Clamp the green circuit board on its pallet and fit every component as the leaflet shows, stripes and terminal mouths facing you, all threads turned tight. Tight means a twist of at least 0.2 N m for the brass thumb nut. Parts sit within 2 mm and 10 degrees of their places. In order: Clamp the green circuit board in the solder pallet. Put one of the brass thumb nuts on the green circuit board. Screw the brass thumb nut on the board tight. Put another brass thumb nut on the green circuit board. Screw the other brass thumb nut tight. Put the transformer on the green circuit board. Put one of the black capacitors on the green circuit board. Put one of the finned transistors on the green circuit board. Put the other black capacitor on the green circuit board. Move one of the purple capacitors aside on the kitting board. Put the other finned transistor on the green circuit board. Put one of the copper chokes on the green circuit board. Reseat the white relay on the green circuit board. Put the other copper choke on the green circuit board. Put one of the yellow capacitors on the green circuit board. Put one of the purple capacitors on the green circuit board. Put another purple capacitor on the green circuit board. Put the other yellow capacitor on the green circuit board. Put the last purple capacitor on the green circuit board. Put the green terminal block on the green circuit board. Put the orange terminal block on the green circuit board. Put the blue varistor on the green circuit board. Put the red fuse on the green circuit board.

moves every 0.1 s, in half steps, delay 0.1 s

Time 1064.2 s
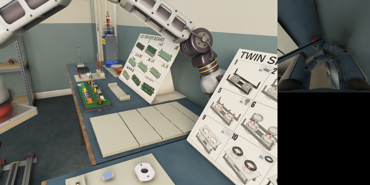C522 R579566385550585483586453520000t518493646i518506646m482508646r482495647e464468392

R499522502
R501528502500498500500
R500524500m500497498
R500520500
R500514500
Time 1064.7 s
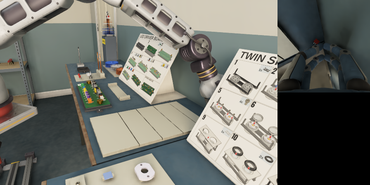C522 R579572385550585484586453521000t518493646i518506646m482508646r482495646e465471393

R500508500
R500506500
Rr500503498
hold
hold
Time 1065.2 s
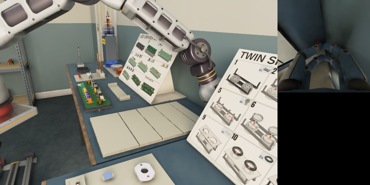C522 R579574385550585484586453521000t518493646i518506646m482508646r482495646e466472393

hold
R500502500
hold
R500504500
R500504500
R500504500
